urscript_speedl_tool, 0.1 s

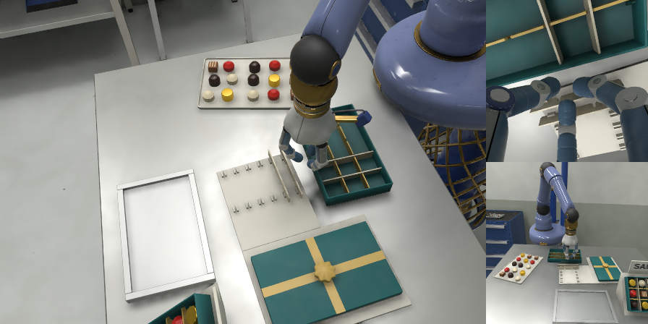R 86 697 502, 2 100 3, -56 3 -83, 15, tips 0 -16 147, 13 7 146, -13 8 147. Camera 1657, -5 82 58, 100 6 0

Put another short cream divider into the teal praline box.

speedl(in_tool([-0.074, 0.107, -0.001, -0.05, 0.00, 1.27]), a=5)
rq_move(227)
set_thumb([0.000, 0.000, 0.000])
set_index([0.000, 0.000, 0.000])
set_middle([0.000, 0.000, 0.000])
